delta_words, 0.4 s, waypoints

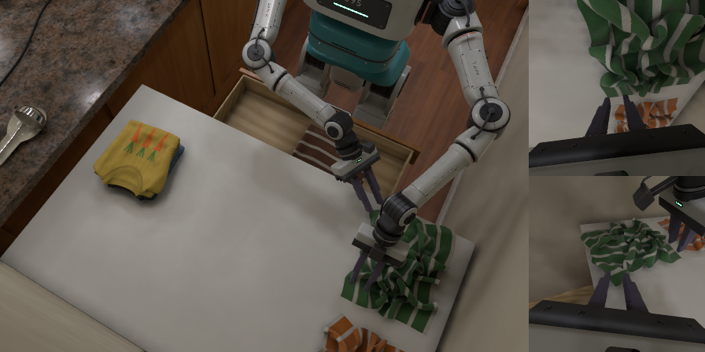R 310 1270 528, 44 66 -61, -81 1 -58, 30. L 250 1266 302, -25 85 -46, 88 0 -48, 30. Base. Camera 2121, 0 90 44, 100 0 0

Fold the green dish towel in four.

R right 17 down 26 near 23 tipnear 1 L left 15 down 31 near 19 tipaway 0 B500500500
